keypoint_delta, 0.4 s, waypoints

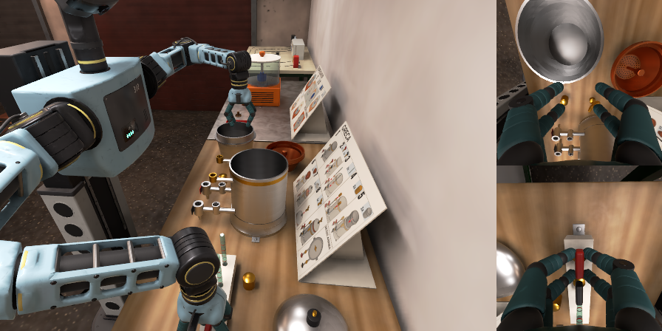R -89 563 273, 0 100 0, -99 0 11, 7, tips 19 -11 131, 19 12 131, -19 12 131, -19 -12 131. L -35 433 974, 0 100 0, 99 0 -11, 44, tips 19 30 131, 19 -30 131, -19 -30 131, -19 30 131. Base. Camera 634, -1 55 84, 100 2 0

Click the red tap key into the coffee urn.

R499441508494500501508500499t500512494i500481490m500481490r500519490 L500500500495500501504500500t500500500i500500500m500500500r500500500 B500500500
